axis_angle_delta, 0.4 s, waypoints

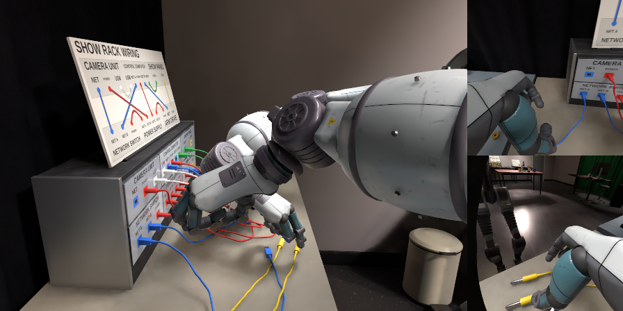R 626 11 860, -33 -30 -90, -67 74 0, 47, tips 22 12 153, 22 104 155, 9 55 92. L 779 241 1000, 20 -43 -88, -91 -42 0, 21, tips 24 -29 133, 25 -87 135, 9 -54 92. Base. Camera 691 762 1275, 9 -96 -26, -100 -9 -1

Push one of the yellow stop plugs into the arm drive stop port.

right position: -1.1 -0.1 -0.4; rotation: 0.00 -0.02 1.00 24.0; thumb: 0.0 0.0 0.0; middle: 0.0 0.0 0.0
left position: 0.0 0.0 0.0; gripper: 2.2; thumb: 0.1 -0.1 0.0; index: 0.0 -0.1 0.0; middle: 0.0 0.0 0.0
base: 0.0 0.0 0.0
